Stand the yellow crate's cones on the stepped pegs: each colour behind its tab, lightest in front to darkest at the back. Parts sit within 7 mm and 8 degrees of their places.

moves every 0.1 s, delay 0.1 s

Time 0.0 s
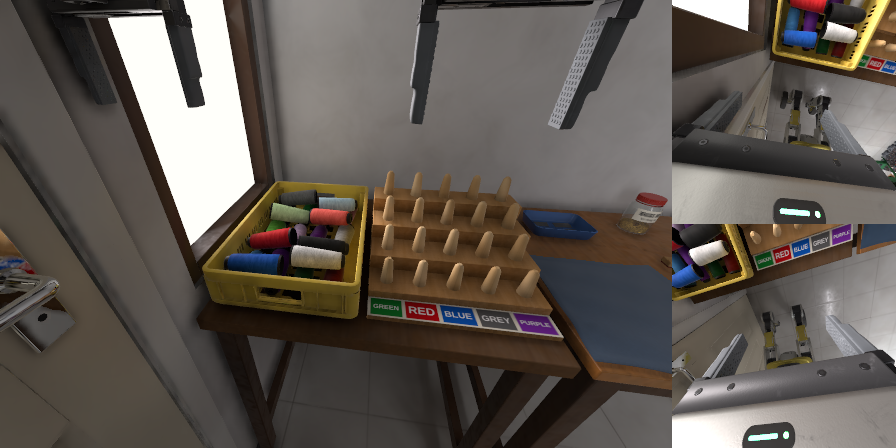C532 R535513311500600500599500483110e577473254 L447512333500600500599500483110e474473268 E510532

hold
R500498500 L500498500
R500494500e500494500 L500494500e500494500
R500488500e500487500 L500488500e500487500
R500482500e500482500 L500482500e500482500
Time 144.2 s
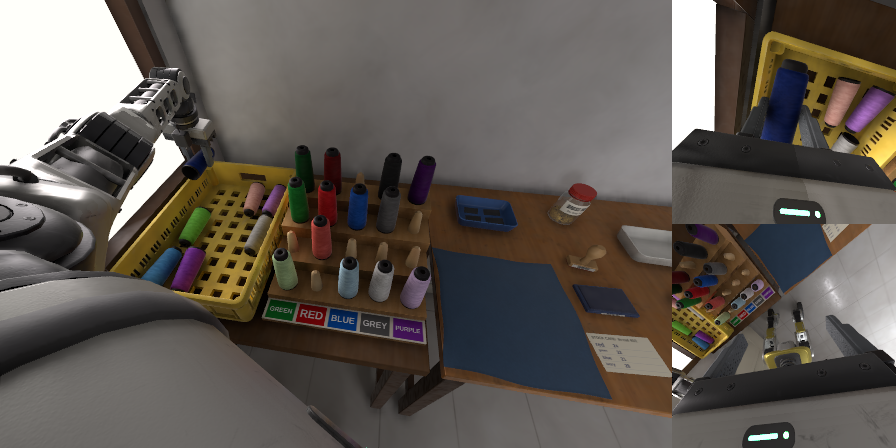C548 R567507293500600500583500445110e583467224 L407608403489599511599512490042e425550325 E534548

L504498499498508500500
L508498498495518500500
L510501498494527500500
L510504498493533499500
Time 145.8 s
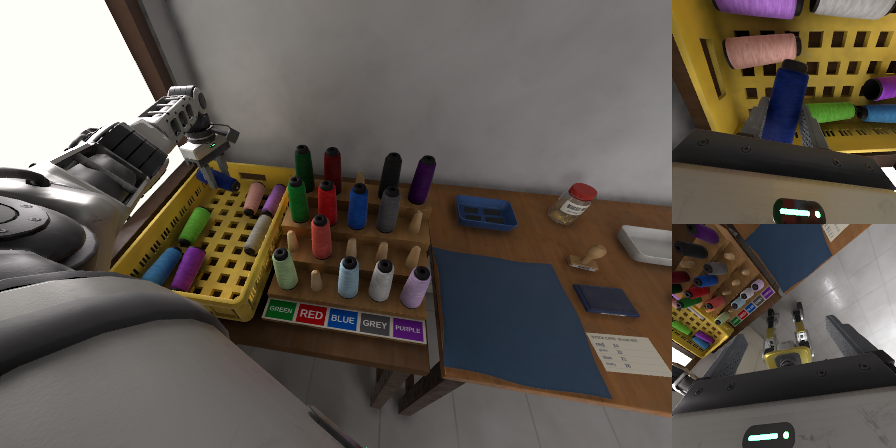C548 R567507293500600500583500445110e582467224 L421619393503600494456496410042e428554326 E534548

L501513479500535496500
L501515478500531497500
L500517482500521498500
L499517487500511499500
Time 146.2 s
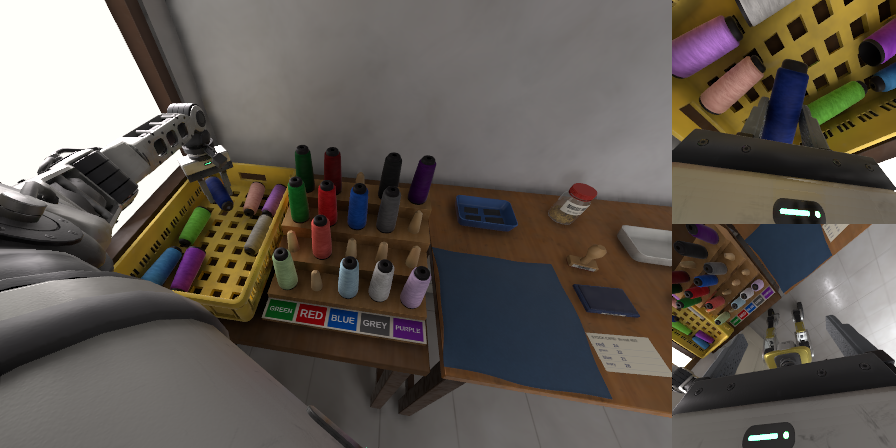C548 R567507293500600500583500445110e582467224 L421625384504600492418499442042e418559318 E534548

L499511493500505499500
hold
hold
hold
L500514500
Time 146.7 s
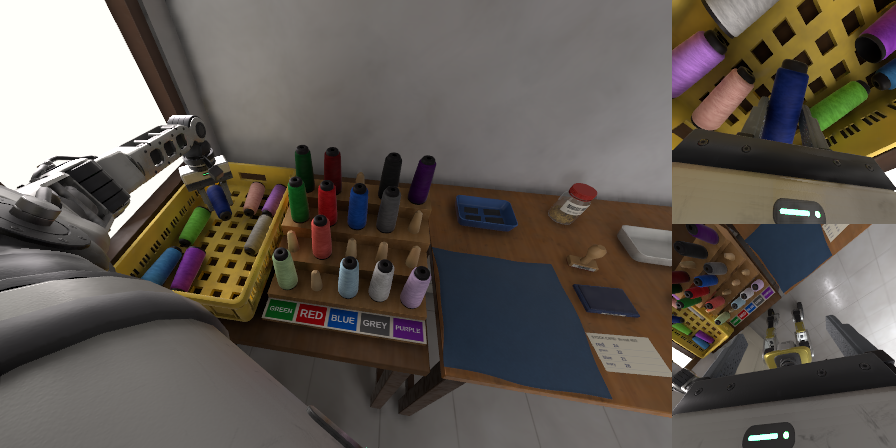C548 R567507293500600500583500445110e582467224 L421629381505600492414500448042e415560315 E534548

L500527500
L501527500
L500519501501500500513
L500510500
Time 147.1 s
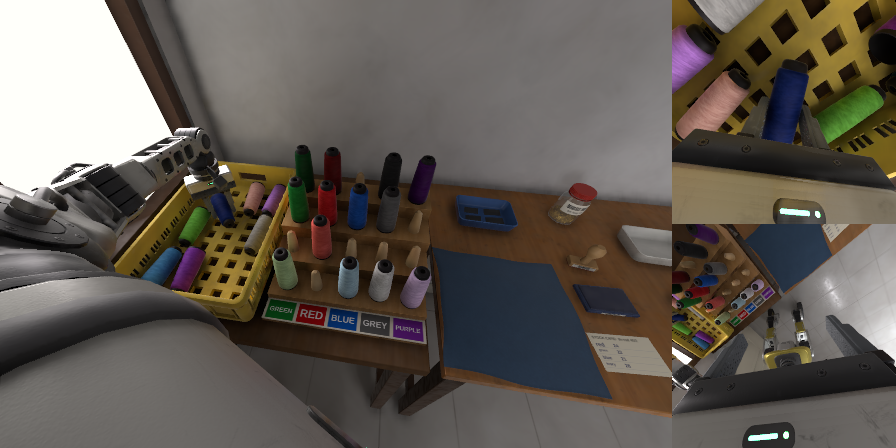C548 R567507293500600500583500445110e582467224 L421637381505599491415500448042e419564316 E534548

hold
hold
hold
hold
L500492500500497501500
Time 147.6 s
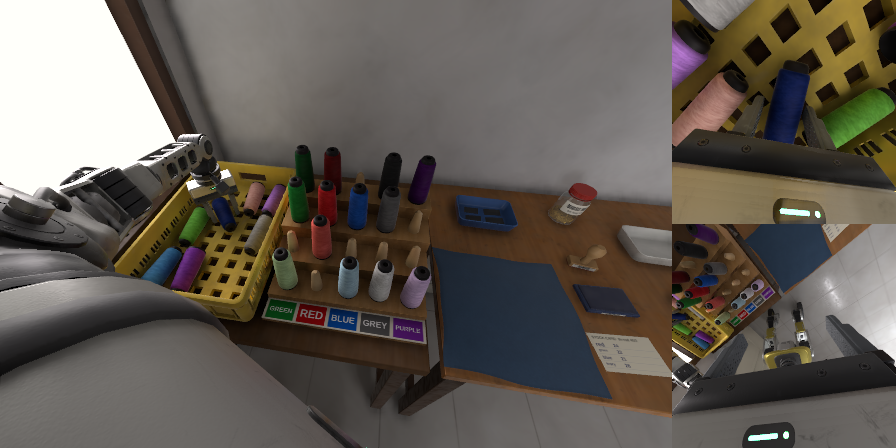C548 R567507293500600500583500445110e582467224 L421640381505600492415500448055e420565316 E534548

L500484500501493502500
L499481500503483503500
L500482500505473504500
L501484499507468505500e478488488
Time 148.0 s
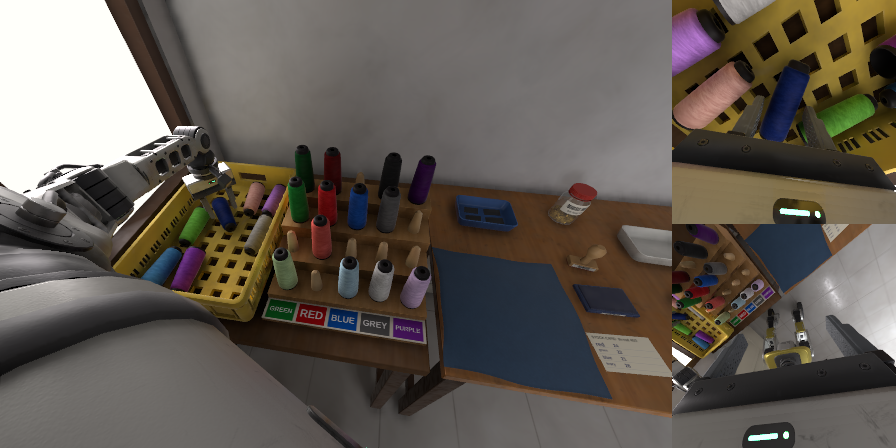C548 R567507293500600500583500445110e582467224 L421634381502600496426499433055e416563314 E534548

L501486499508465504500
R500500500 L501488499509463503500
L501489499510463502500
L501490498510463501500
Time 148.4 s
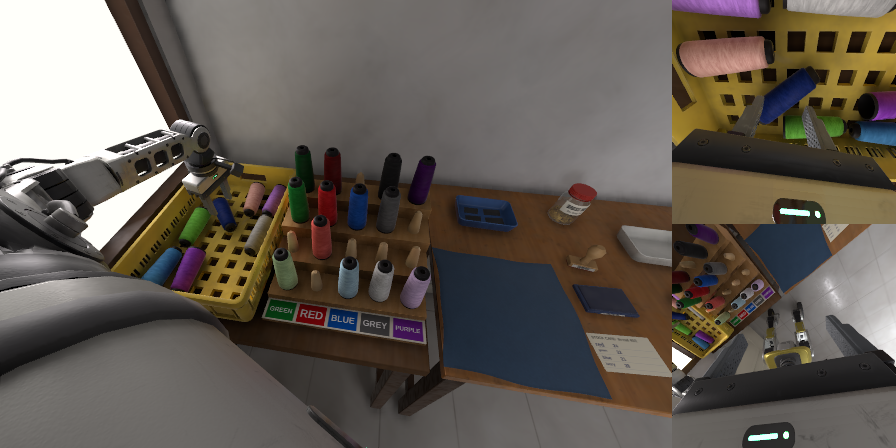C548 R567507293500600500583500445110e582467224 L421628381495599509470507405055e407558308 E534548

L501491498511464500500
L501492498512464499500
L501492498512464497500
L501493498513464496500e493499491
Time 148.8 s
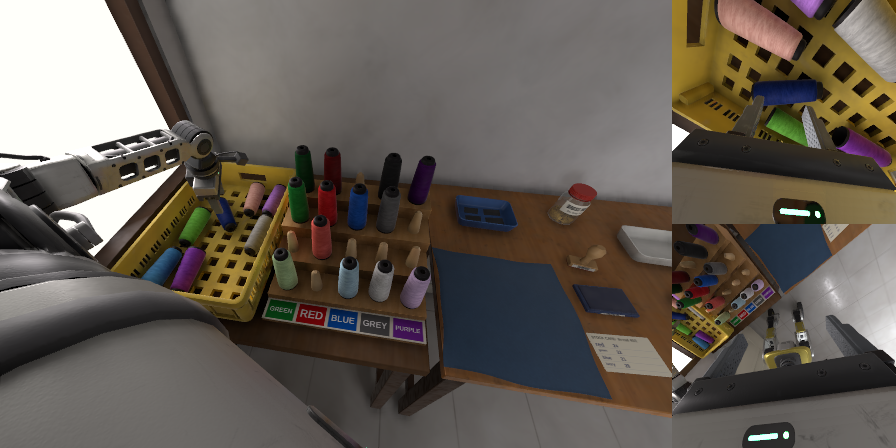C548 R567507293500600500583500445110e582467224 L422624380487597521524524406055e401554304 E534548

L502494497514464495500
L502494497514465494500
L502494498515466493500
L501496498516466492500
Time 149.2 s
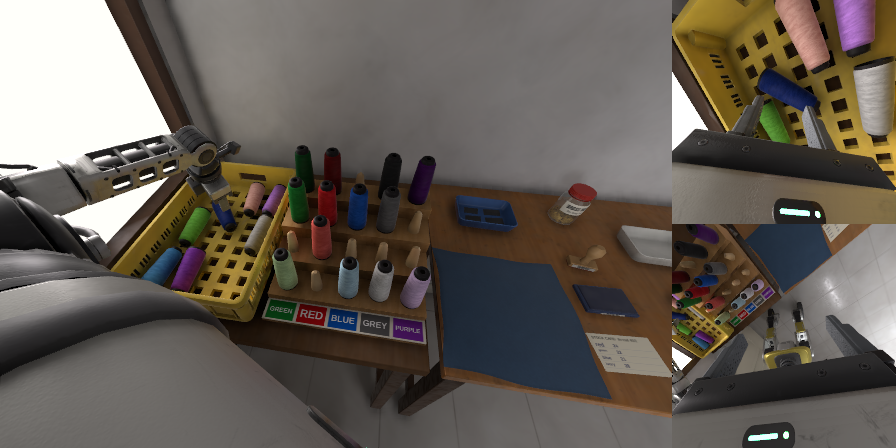C548 R567507293500600500583500445110e582467224 L422621379480592533569537438055e399554300 E534548

L501497497516467491500
L501496497517468490500
L501497498517468490500
L501498499518469488500
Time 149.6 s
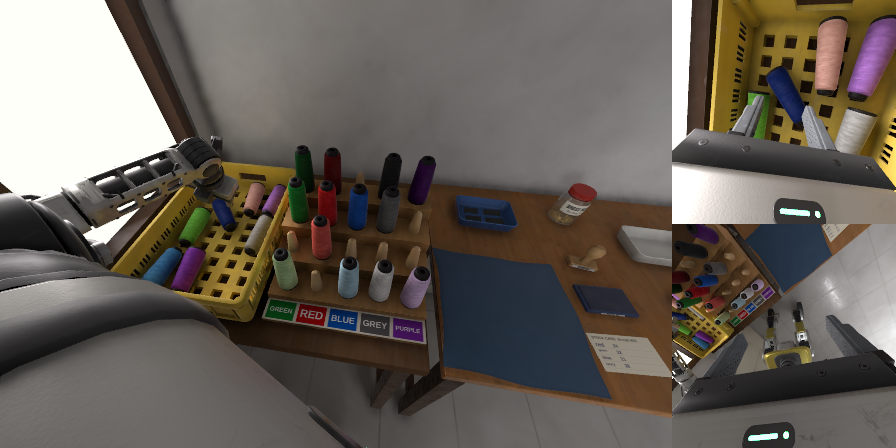C548 R567507293500600500583500445110e582467224 L423619378473586544593535489055e399562294 E534548

L501498499519470487500
L500500498518472488500
L501500499516475488500
L501501499513481490500
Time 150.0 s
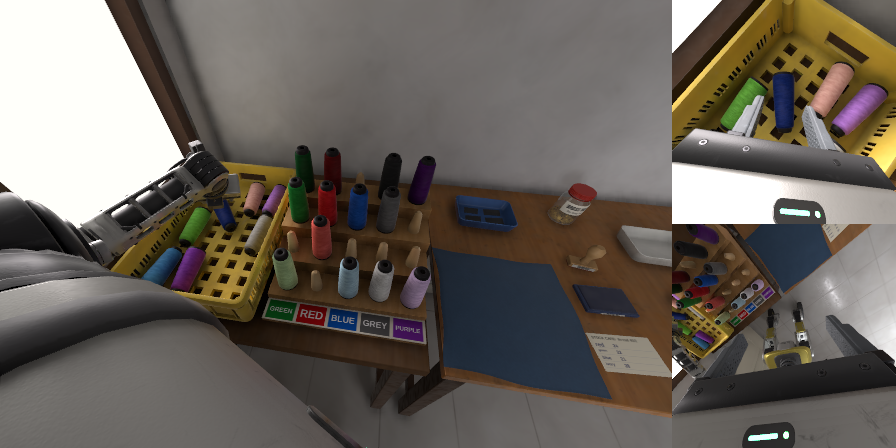C548 R567507293500600500583500445110e582467224 L423619377467578553592513538055e404575287 E534548

L500502499510487493500
hold
L500501500501498499500
hold
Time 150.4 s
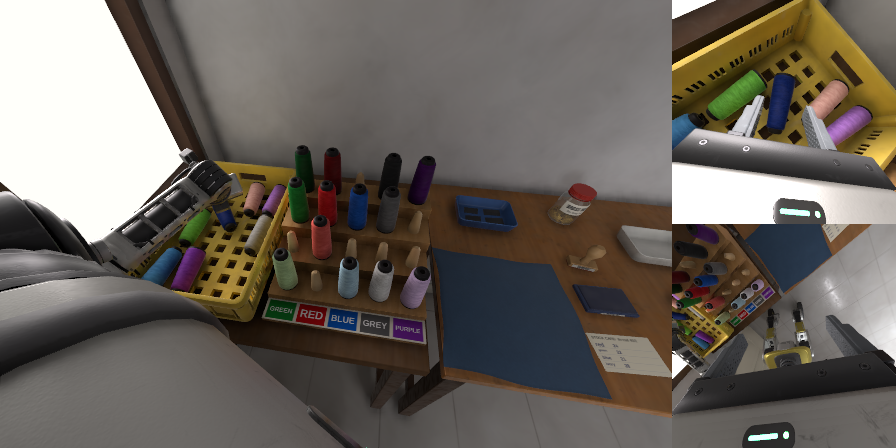C548 R567507293500600500583500445110e582467224 L423619377464575556585500553055e408581282 E534548

hold
L500516500500501500500
L500532500
L500539500
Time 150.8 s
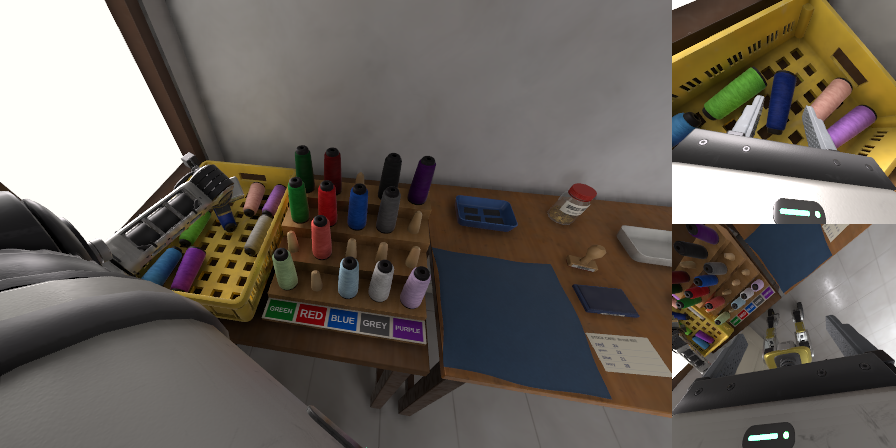C548 R567507293500600500583500445110e582467224 L423624377465575556585500553055e409582282 E534548

L499538501
L499532500
L500522500501501500500
L500511500
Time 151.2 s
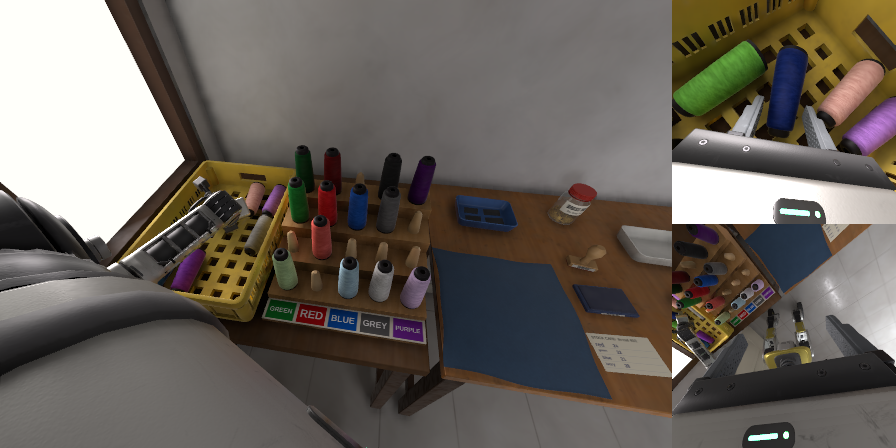C548 R567507293500600500583500445110e582467224 L423639377465575557585500553055e413587281 E534548

L500504500500500500500
hold
L501500500500500500476
hold
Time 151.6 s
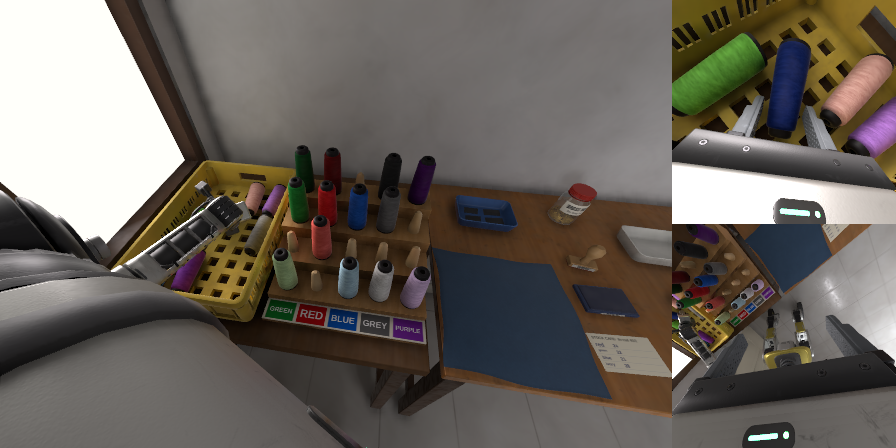C548 R567507293500600500583500445110e582467224 L423641377465574557585500553055e414588280 E534548

L500499500
hold
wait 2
L500488502e494495504
L499475506500500501500
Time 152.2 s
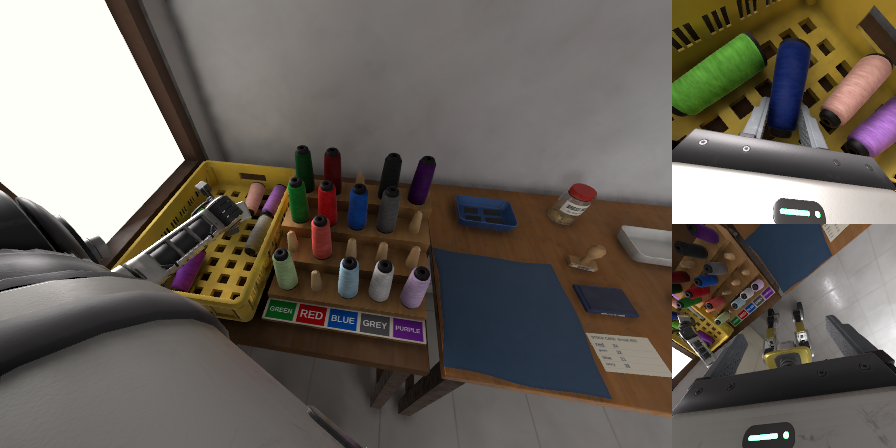C548 R567507293500600500583500445110e582467224 L423641377465574557585500553039e414588280 E534548

L499462516498503503500
L501453525496508506500
L506450531494514510500
L511454532492518514500
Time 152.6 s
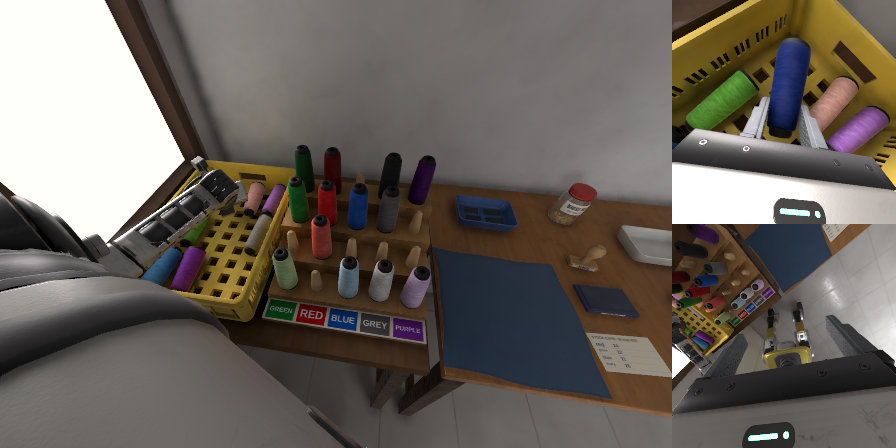C548 R567507293500600500583500445110e582467224 L423625384465574557588505547039e411582288 E534548

L516459529490522517500
L520463525489524519500
L523466519488526520500
L526469515487526520500
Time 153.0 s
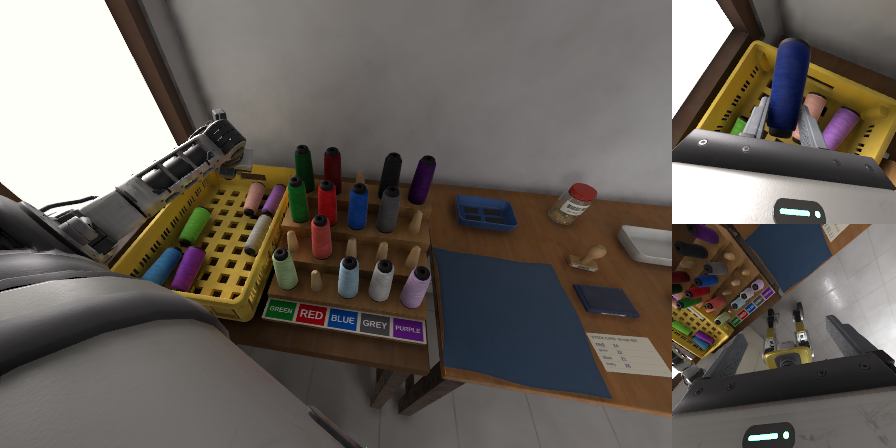C548 R567507293500600500583500445110e582467224 L430606396465574557593533515039e411570304 E534548

L529472511488527520500
L531473508488527521500
L533473505489527520500
L536474502489528519500
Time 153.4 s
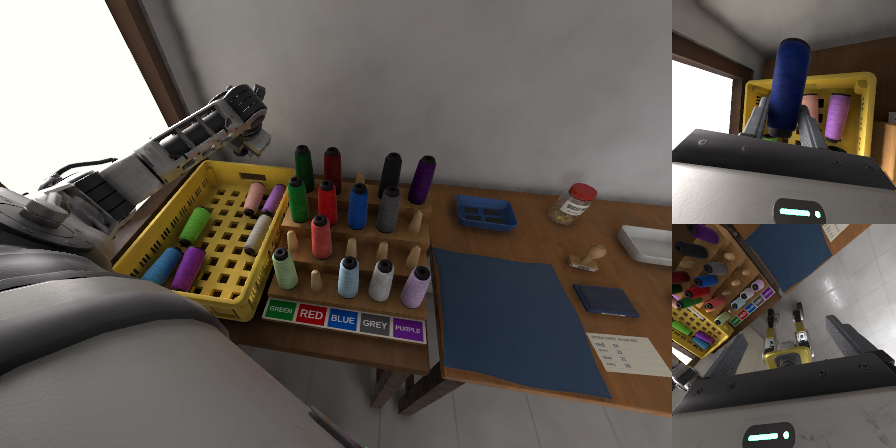C548 R567507293500600500583500445110e582467224 L442594401464574557575559471039e417564314 E534548

L538475499491529518500
L539476497493530517500
L540478495494530517500
L541479493495531517500
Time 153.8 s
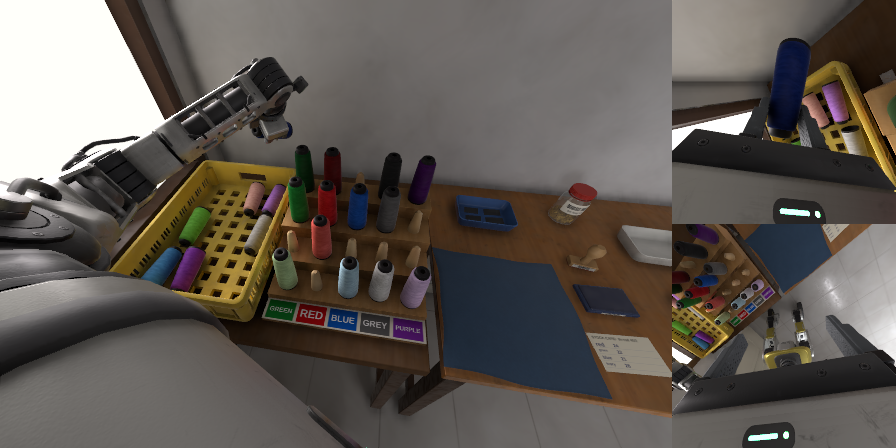C548 R567507293500600500583500445110e582467224 L458582402470573561536568436039e423560321 E534548

L542480491497531517500
L541481489498530517500
L541482488499530518500
L540483487500530519500
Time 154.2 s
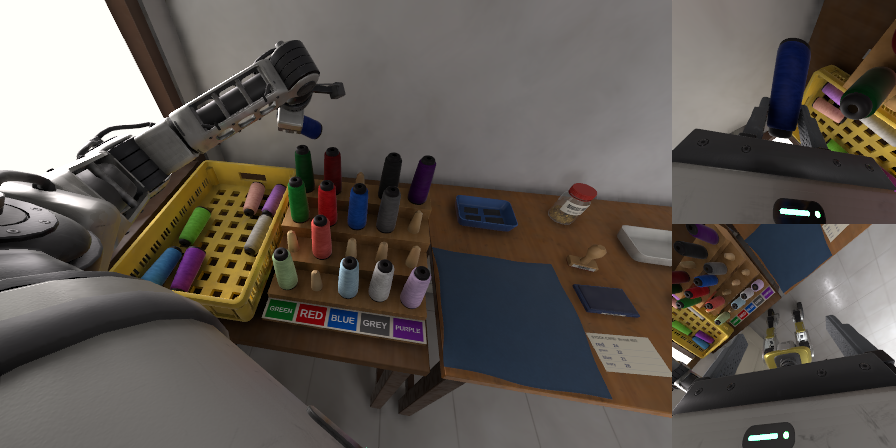C548 R567507293500600500583500445110e582467224 L477574398481570568485567427039e428557325 E534548

L539485485501530520500
L538487484501529521500
L536489484501528522500
L535491484501527523500
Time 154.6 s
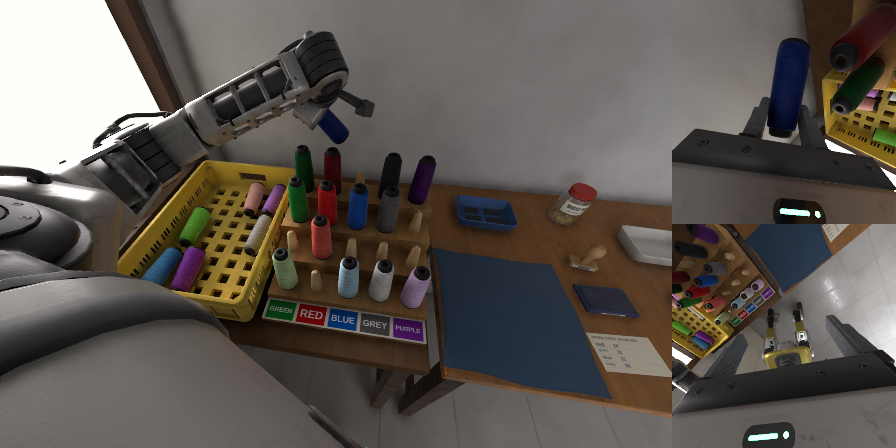C548 R567507293500600500583500445110e582467224 L494567391493566575436554446039e434554328 E534548

L533494482501525525500
L533497481500524526500
L530503482499522525500
L525511484499519522500
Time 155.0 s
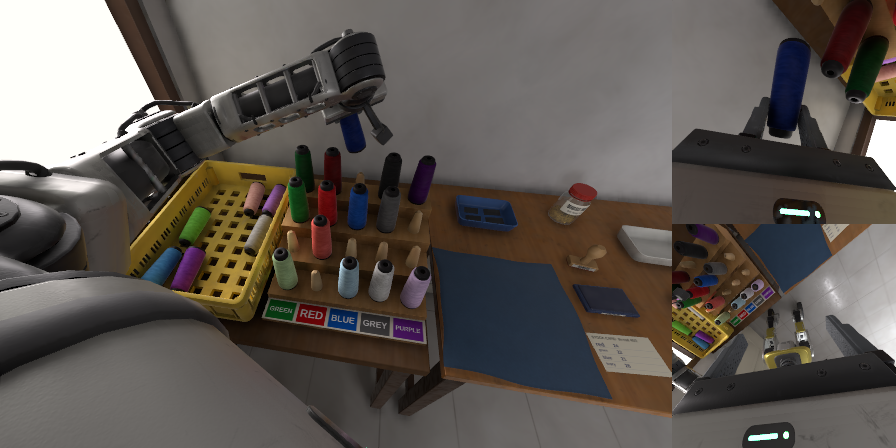C548 R567507293500600500583500445110e582467224 L509564384498564577405524478039e442551332 E534548

L516518489500512515500
L508520495500506507500
L503514498
hold
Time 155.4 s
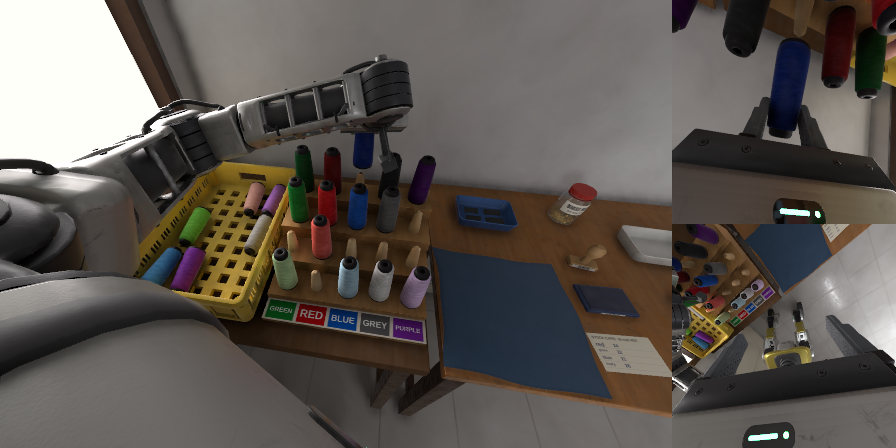C548 R567507293500600500583500445110e582467224 L517571379498564577400500497039e448552332 E534548

L499500500500500500500
hold
L500501500
L500510500
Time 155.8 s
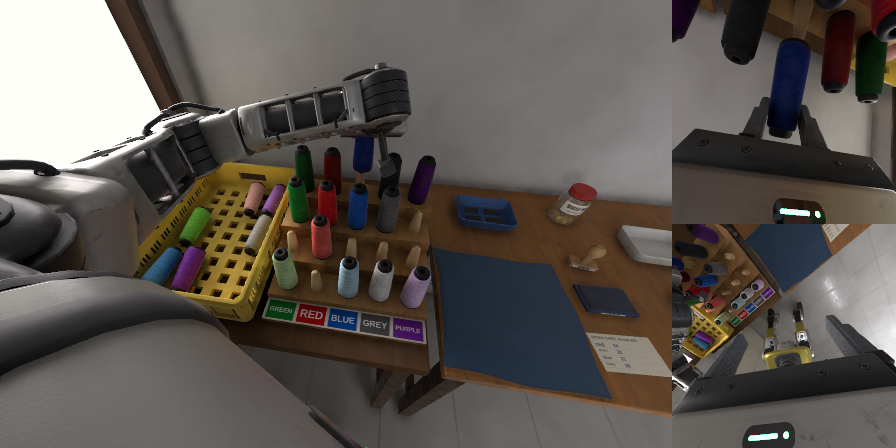C548 R567507293500600500583500445110e582467224 L517572379498564577400500498039e447552332 E534548

L500521500500500501500
L500527500
L500529500
L500526500500501500500
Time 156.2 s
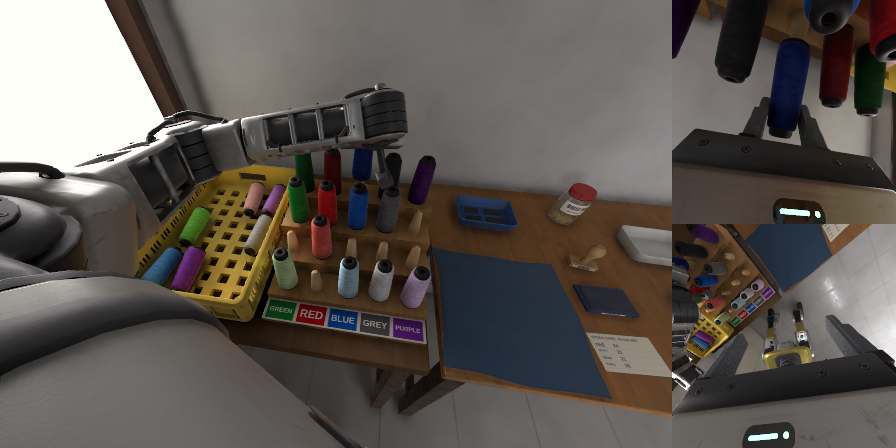C548 R567507293500600500583500445110e582467224 L517580379498564577400499498039e447555331 E534548

L500522500
L500517500
L500512499500500500513
L500506499
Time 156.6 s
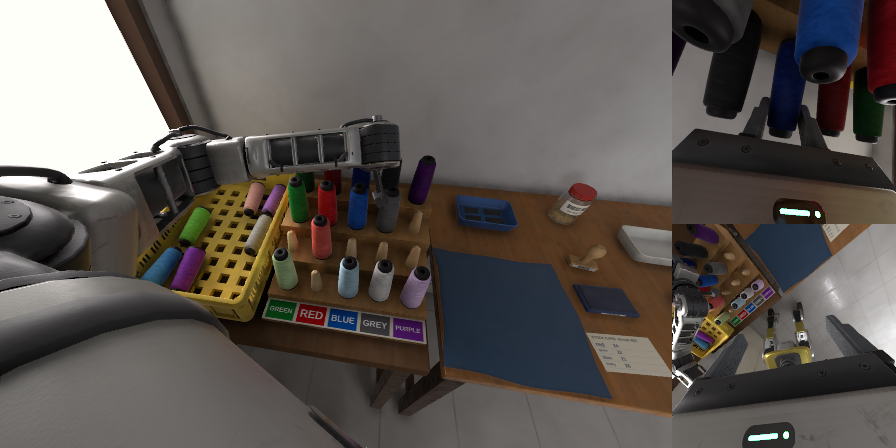C548 R567507293500600500583500445110e582467224 L517591379498564577400499499039e446559329 E534548

L500501500
hold
hold
hold
hold
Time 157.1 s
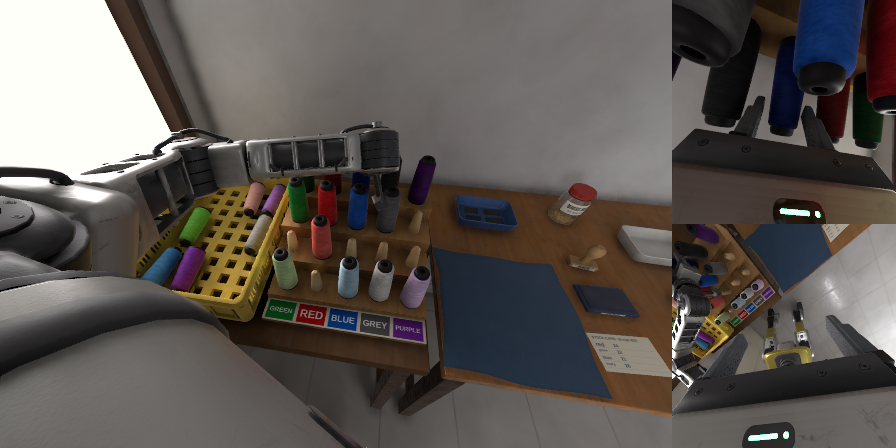C548 R567507293500600500583500445110e582467224 L517591379498564577400499499052e446559329 E534548

L500491500
L499481499
L495473497
L490470495499500500500
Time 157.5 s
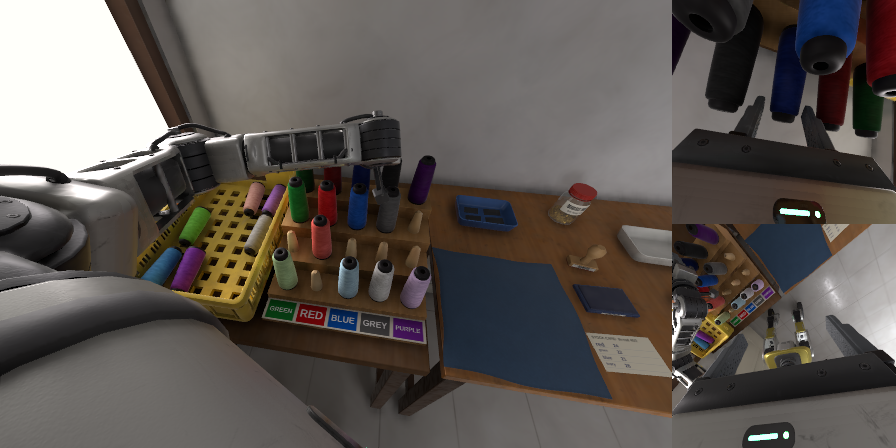C548 R567507293500600500583500445110e582467224 L517586378498564577400499499052e446558330 E534548

L480472490496501499500
L469477485493502499503
L456488480491502499500
L447499477490503499509
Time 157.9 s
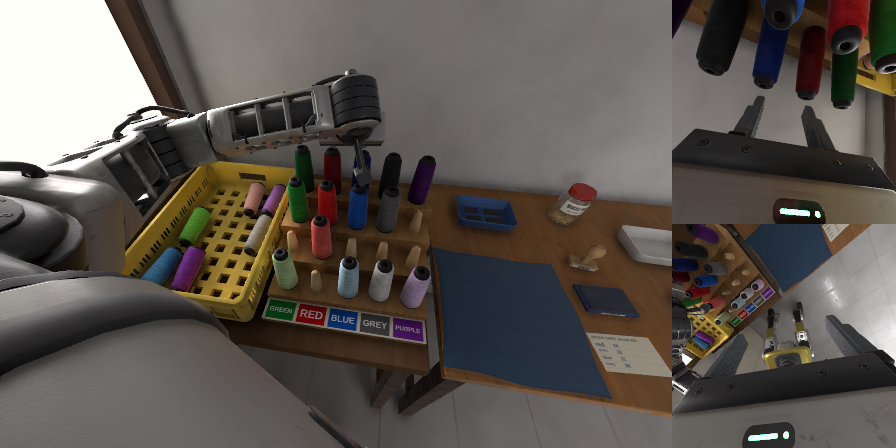C548 R567507293500600500583500445110e582467224 L506574373501569572400500501055e437552330 E534548

L443509477490504500500
L443516479490505501507
L444522482490506501500
L446526484490506501500
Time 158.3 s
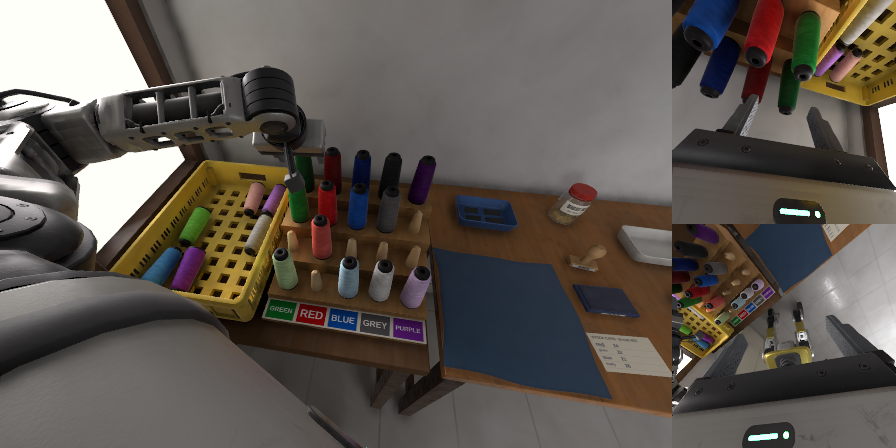C548 R567507293500600500583500445110e582467224 L481579363505579561400501508069e411542319 E534548

L448531486490506501500
L450535489491506501500
L454539493492506501500e485472473
L459544496494506501500e492485484
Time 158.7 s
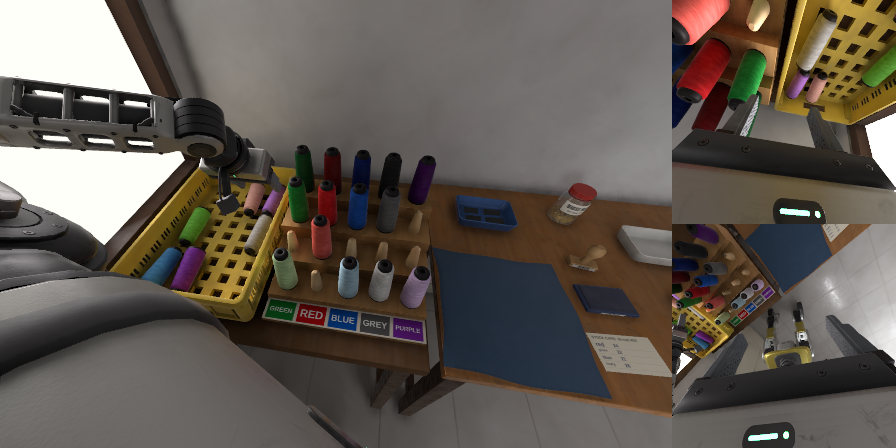C548 R567507293500600500583500445110e582467224 L459594358509587549401501517069e394523301 E534548

L468547499496505501500
L478547500498503502500
L489539501
L496528501
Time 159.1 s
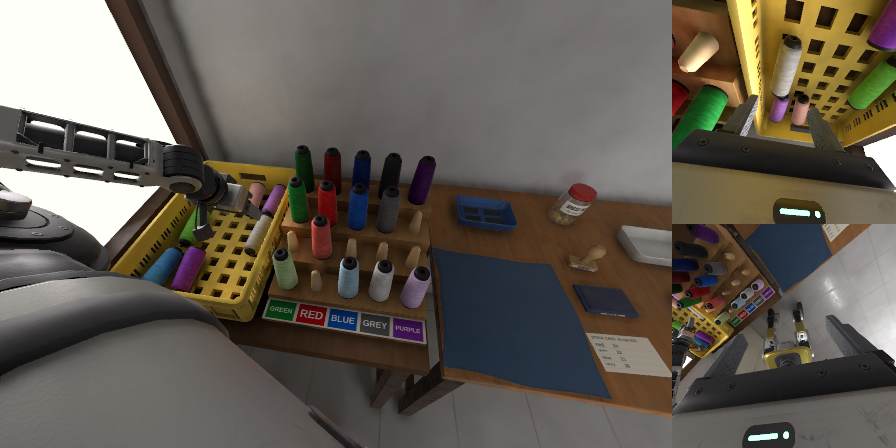C548 R567507293500600500583500445110e582467224 L446614357510590543403500523069e393521298 E534548

L499515501500500500500
hold
hold
hold
hold
